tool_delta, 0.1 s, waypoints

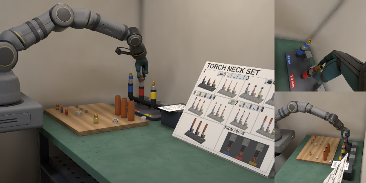R 22 236 1606, 0 100 2, 46 -2 89, 12, tips 14 22 105, 13 56 106, 6 37 59. Base. Camera 396, 0 18 98, 100 -1 0

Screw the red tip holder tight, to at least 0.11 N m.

R500500499501499500497t488503500i511497500m500500500 B500500500
